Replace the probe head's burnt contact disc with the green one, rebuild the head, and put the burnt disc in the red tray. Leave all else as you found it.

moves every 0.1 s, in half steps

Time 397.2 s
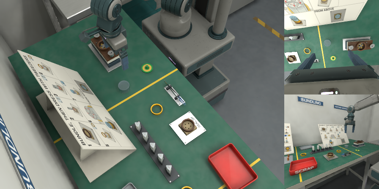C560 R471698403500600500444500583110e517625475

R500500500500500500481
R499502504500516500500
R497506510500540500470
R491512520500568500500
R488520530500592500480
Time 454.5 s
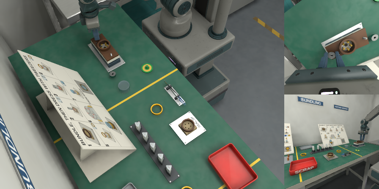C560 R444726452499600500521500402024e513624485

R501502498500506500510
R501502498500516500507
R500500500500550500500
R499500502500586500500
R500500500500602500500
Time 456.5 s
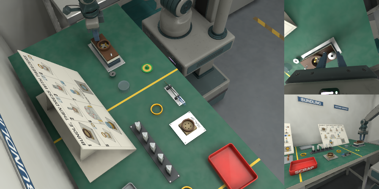C560 R444726452499600500486500599031e513624483

R499500502500504500500
R500498500498488499500
R501498498500450500500
R500498500500414500500
R500498500500396500494
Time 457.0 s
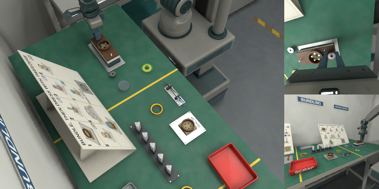C560 R444726452500600500446500584025e513624484

R500498500500394500500
R500498500500394500500
R500498500502394501500
R500496500502394501500
R498496499502394501500
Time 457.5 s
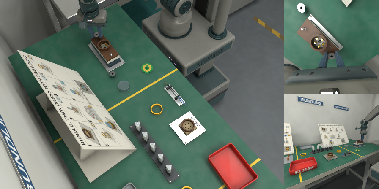C560 R444726452500600500400500500024e513624484

R498496499500394500500
R498496499500394500500
R498496499500392500500
R498496499500394500500
R496496499500394500500
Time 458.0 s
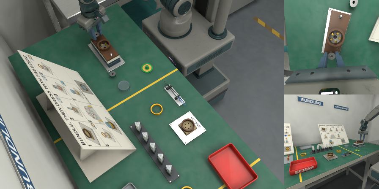C560 R444725452500600500446500416024e513624485

R498496499500394500500
R498498499499394502500
R496498499499400502500
R496498499500438500500
R496500499500478500500
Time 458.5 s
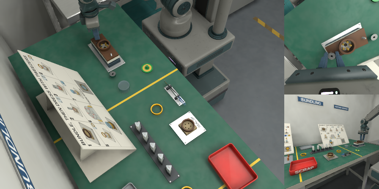C560 R444725452501600501520501402024e513624485

hold
hold
R496490499499526502500
R496478501499554502500
R484476512499578502500
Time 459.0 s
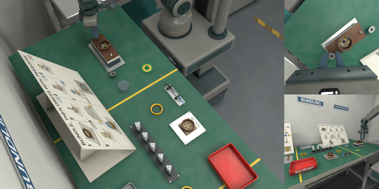C560 R443722452500600500495500400024e514624485

R469484524499594502500
R457502536500602500500e479506487
R453522541500602500500
R464548533500600500500
R478564522500600500500
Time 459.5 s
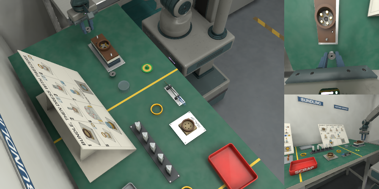C560 R433728461500600500416500446024e507626482

R491560510500600500500
R497548503499600502500
R499534502501600503500
R502524501500594500500
R500514500500562500500
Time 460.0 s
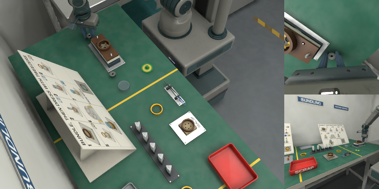C560 R432739462500600500405500531024e502628477

R500508500500528500500
hold
hold
R500500500500500500510
R500500500500500500508
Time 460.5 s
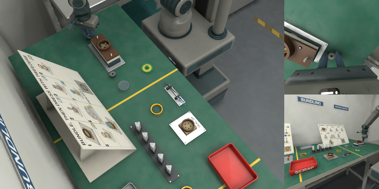C560 R432740462500600500407500538034e501629476

hold
hold
R500496500500504500500
R500478500500522500500
R500458500500542500500
R504440495500564500500
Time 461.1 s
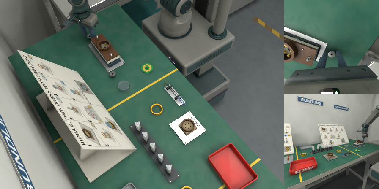C560 R432735462500600500415500552032e504628477

R513432487500578500537
R533434464499584502500
R553444441500586500500
R566468427500586500500
R566494425500586500500
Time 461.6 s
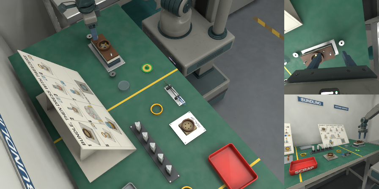C560 R443720450499600500475499597069e515624483

R556516436498586499500
R540530454498586499500
R522534478498586499500
R508530494498586499500
R500524500498586499500
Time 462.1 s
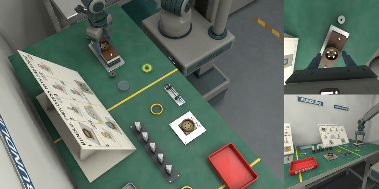C560 R452727440500600500553500585069e516624481

R500518500500580500500
R500512500500554500500
R499506502500524500500
R499504502
hold
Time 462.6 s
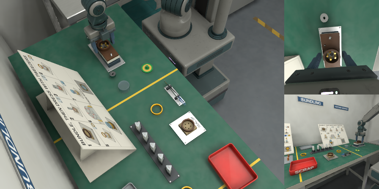C560 R452730440500600500583500556069e515625479

R500500500500500500500
hold
hold
R500500500500500500477
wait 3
R500498500
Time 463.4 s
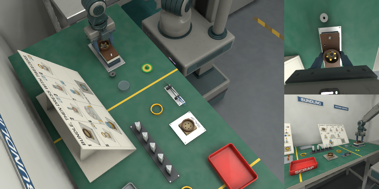C560 R452730440500600500583500556055e515625479

R500490500
R500480500
R500470500
R500466506
R500470534
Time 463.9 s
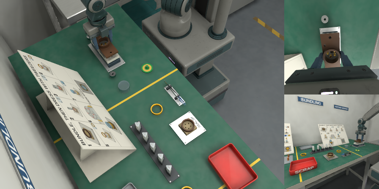C560 R452724441500600500583500556055e517624482

R501478568
R501490599
R503504614
R502530612
R502556597
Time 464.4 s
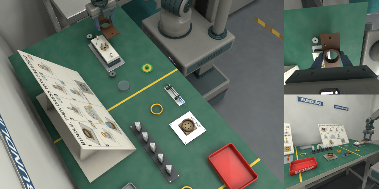C560 R453724466500600499583500556055e524623494

R503570562
R503568530
R499550510
R499530502
R500516500
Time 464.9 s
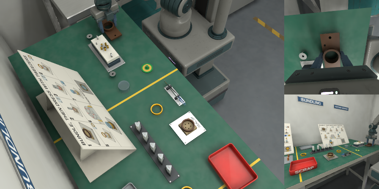C560 R453739475500600500583500556055e518624489

R500508500
hold
hold
hold
R500500500500498500515
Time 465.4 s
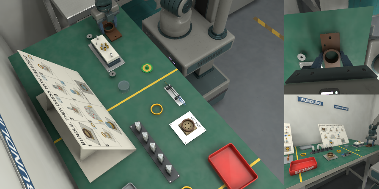C560 R453740475500600500583500556058e517624488

hold
hold
hold
R500488500
R500466500
R500448494500498500500
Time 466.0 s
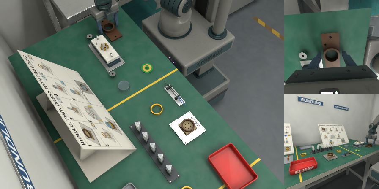C560 R453737475500600500582500557070e519623490

R497438482500492500500
R493440458500484500460
R488454427500478500460
R485472405500476500460
R483490396500474500474
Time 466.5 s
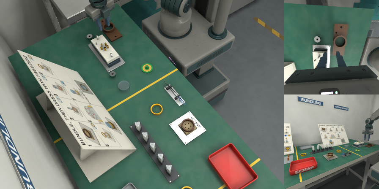C560 R450724460500600500573500569030e521623491

R485504405500476500500
R489518423500482500500
R493524451498488499500
R496524480e489506469
R499520497
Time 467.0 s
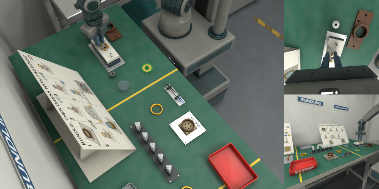C560 R448728443500600500562500579014e515625479

R502514501
hold
R500502500
hold
hold
hold
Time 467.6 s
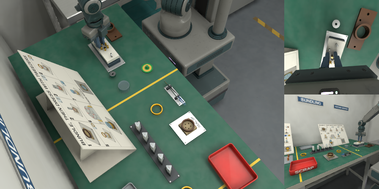C560 R448730443500600500562500579014e514625477

R499500502500500500493
hold
hold
hold
R500496500500500500497
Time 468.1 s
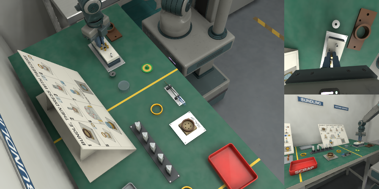C560 R448730443500600500562500579007e514625477

R500490500
R500482500
R500478500
R485474499
R460472500
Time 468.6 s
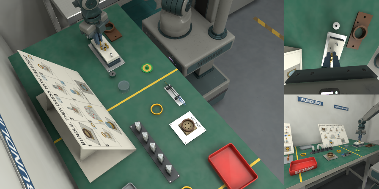C560 R446724443500600500562501579006e515625479

R434488502
R417518504
R427544504
R457560503
R485554501
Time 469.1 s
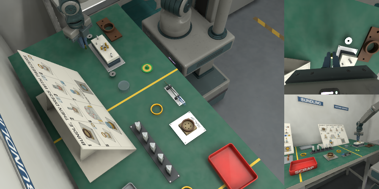C560 R430732444500600500562500579006e503630467

R498538499
R502520501
R502512501
R500506500
hold
hold
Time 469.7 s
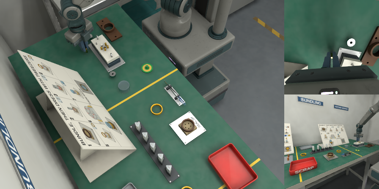C560 R430737444500600500562500579006e501631465

R500502500500500500508
hold
hold
hold
R500490500
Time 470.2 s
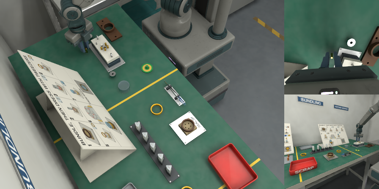C560 R430737444500600500562500579014e501632465

R500478500
R504462499
R514448496
R537448489
R568464480
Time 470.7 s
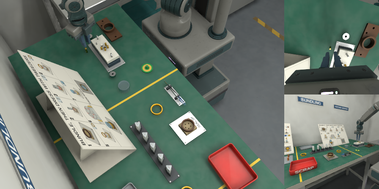C560 R435726442500600500562501579014e507628470

R579486477
R569504480
R546516488
R521522494
R505520497
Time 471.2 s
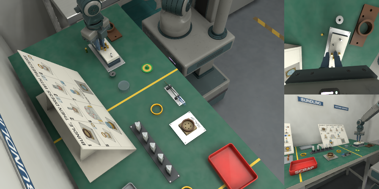C560 R448728439500600500562500579014e514625476

R500514500
R500506500
hold
hold
R500500500500500500492
hold
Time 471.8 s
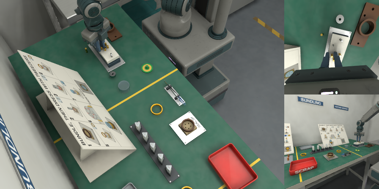C560 R448730438500600500562500579012e514626475

hold
hold
hold
R500494500500500500497
R500486500500500500505
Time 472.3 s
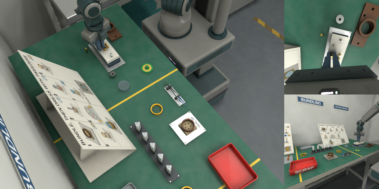C560 R448729438500600500562500579006e514626475

R500478500
R496476501
R477478499
R454486498
R441510495
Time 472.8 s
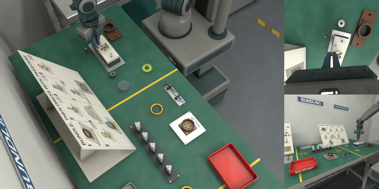C560 R444724438500600500562500579007e513626475

R438534497
R456548498
R481550500
R496538499
R500526500
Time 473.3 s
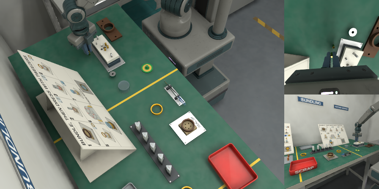C560 R434735438500600500562500579007e504631465

R500514500
R500508500
R500504500
hold
hold
R500500500500500500510
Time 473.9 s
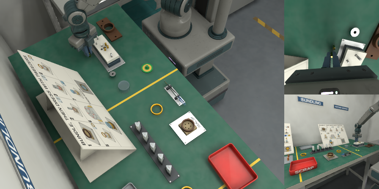C560 R434737437500600500562500579007e503631464

R500500500500500500507
hold
hold
R499492502
R499478502
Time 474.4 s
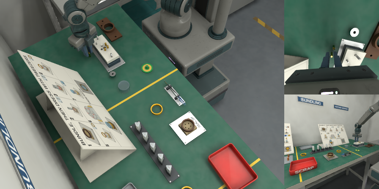C560 R434736438500600500562500579014e503631465

R506462502
R514448502
R536450512
R567464522
R577484527
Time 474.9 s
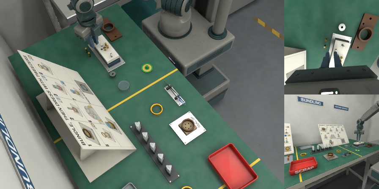C560 R445725441500600500562501579014e512626475

R568502524
R546518515
R521524507
R504520501
R498512499
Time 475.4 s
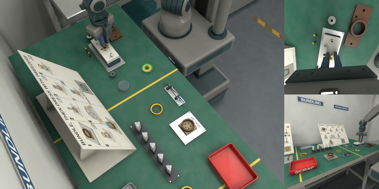C560 R452729444500600500562500579014e517624482

R500506500
R500504500
hold
hold
hold
R500500500500500500493
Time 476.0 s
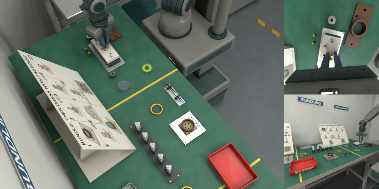C560 R452730444500600500562500579014e517624481

hold
hold
hold
R500496500500500500497
R500490500500500500505
R500482500
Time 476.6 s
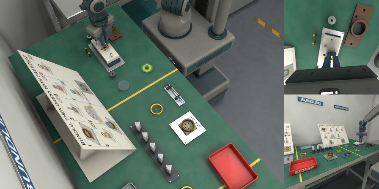C560 R452729444500600500562500579007e517624481

R500478500
R489476490
R469478473
R448496458
R435520447
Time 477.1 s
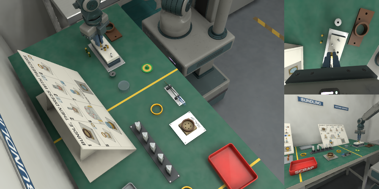C560 R446724439500600500562500579007e514625477

R444540452
R467554472
R488550492
R498536499
R500520500
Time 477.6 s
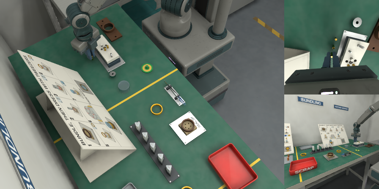C560 R438735432500600500562500579007e505630464

R500510500
R500506500
hold
hold
R502502501500500500510
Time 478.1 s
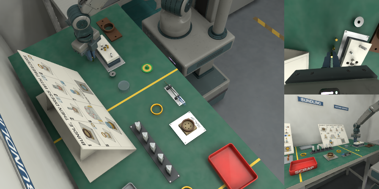C560 R438737432500600500562500579007e505631464

R502502501500500500507
hold
hold
R500490500
R500476500
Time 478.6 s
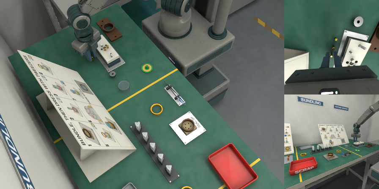C560 R438736432500600500562500579014e505631464

R503460503500514500500
R512446508500542500500
R532448517500570500500
R559466532500594500500
R572486538500598500500
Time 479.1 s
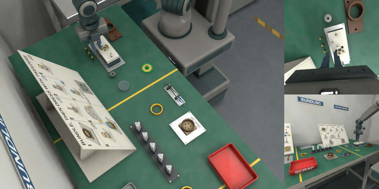C560 R448725437500600500595500532014e514626473

R564502536500586500500
R544516525500560500500
R522522511500528500500
R505520504
R500514500
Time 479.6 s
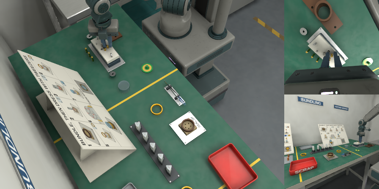C560 R456729441500600500600500497014e519624482

R498508499
hold
hold
hold
R500500500500500500493
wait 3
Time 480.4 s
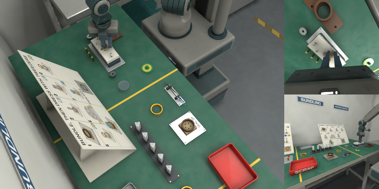C560 R455730441500600500600500497014e518624481

hold
hold
hold
R500494500
R500486500500500500497
